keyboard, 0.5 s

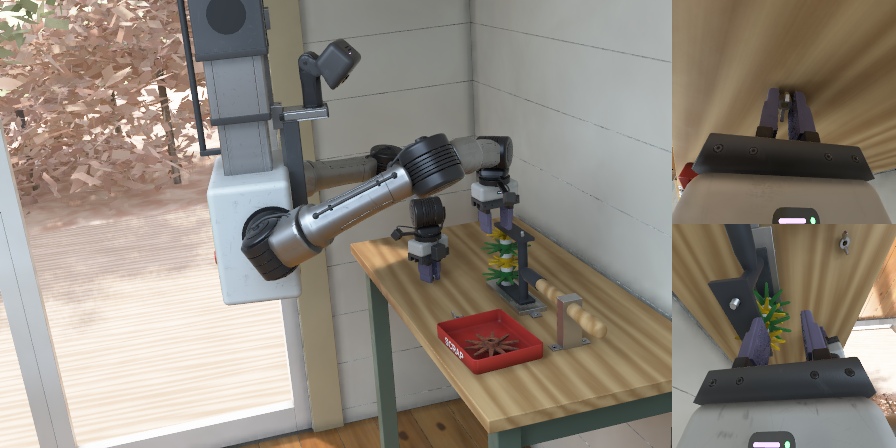R 306 667 1785, 1 100 0, -95 1 -32, 40. L 161 851 1954, 0 100 0, 80 0 60, 16. Base. Camera 868, -3 33 94, 100 10 0

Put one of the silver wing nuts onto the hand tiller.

R> a82 f61 s53 q12 L> d11 r54 s6 q1 x16
